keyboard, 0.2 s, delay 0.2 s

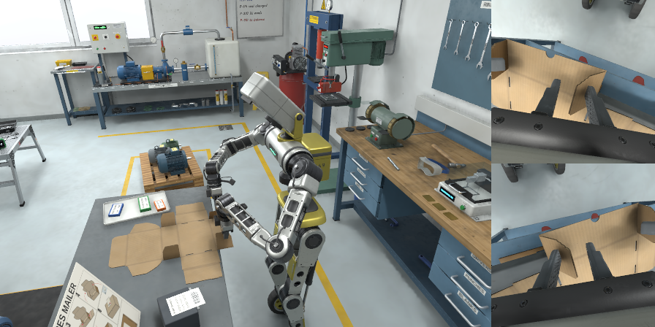R -158 943 1349, 9 94 -33, 23 -35 -91, 41. L -119 943 1195, -9 94 33, 23 34 -91, 40. Base. Camera 1007, -1 46 89, 100 3 0

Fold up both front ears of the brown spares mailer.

R> d2 f18 s8 x1 L> a2 f18 w8 x1
